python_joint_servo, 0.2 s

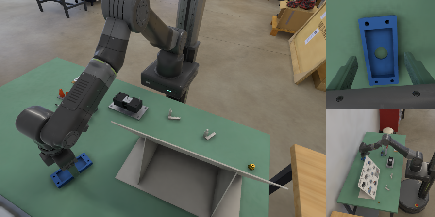R joints -2 66 49 0 65 18, 740 -40 38, -1 0 -100, 26 96 0, 72. Torso joints 506. Base. Camera 852 330 612, -64 -28 -71, -46 88 7
arm.servo_j([-0.037, 1.145, 0.858, -0.002, 1.142, 0.306])
arm.gripper.move(0.072)
torso.move(0.506)
base.move(0.000, 0.000, 0.000)

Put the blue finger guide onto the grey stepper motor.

arm.servo_j([-0.038, 1.148, 0.858, -0.002, 1.140, 0.306])
